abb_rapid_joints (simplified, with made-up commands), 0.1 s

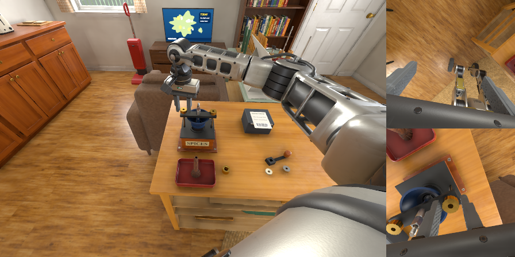R joints 78 34 -76 75 -101 95 -98, 537 -207 189, 0 0 -100, 68 74 0, 34. L joints -25 136 38 94 131 -90 30, 417 288 426, 0 0 -100, 0 -100 0, 110. Torso joints 453. Base. Head -27 46. Camera 112 -36 548, 62 -31 -72, -45 -89 0
T_ROB_R: MoveAbsJ [78.1,34.3,-75.9,75.3,-101.5,94.6,-98.0], v10, fine, tool0;
T_ROB_R: g_MoveTo 33.8;
T_ROB_L: MoveAbsJ [-25.4,136.2,38.3,94.4,131.0,-90.0,29.9], v10, fine, tool0;
T_ROB_L: g_MoveTo 110.0;
Set_torso [453.0];
Set_base [0.0,0.0,0.0];
Set_head [-26.6,45.7];

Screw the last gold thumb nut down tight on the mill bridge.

T_ROB_R: MoveAbsJ [79.0,34.5,-77.4,75.4,-100.5,93.7,-127.8], v60, fine, tool0;
Set_base [-0.2,0.0,0.0];
